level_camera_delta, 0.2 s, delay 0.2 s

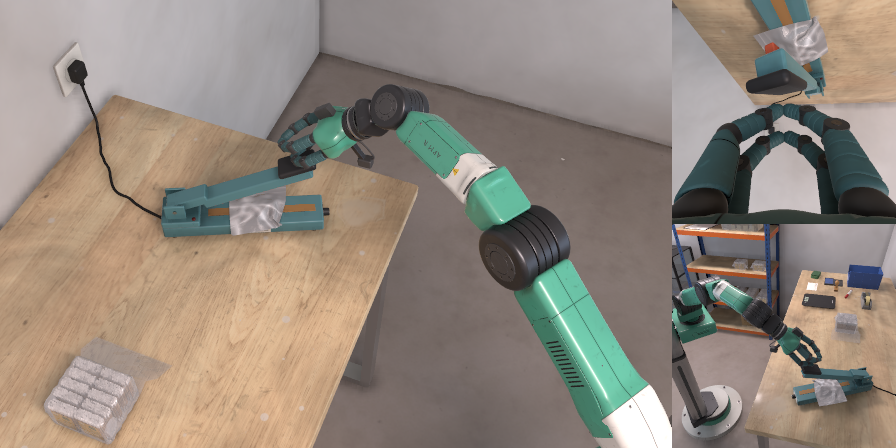R -58 1000 950, -72 64 27, -35 0 -94, 0, tips 18 -7 146, 18 6 146, -18 6 146, -18 -7 146. Camera 1214, 2 79 61, 100 -2 0

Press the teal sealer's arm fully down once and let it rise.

R504510501500500500501t500503499i500497499m500496498r500505498
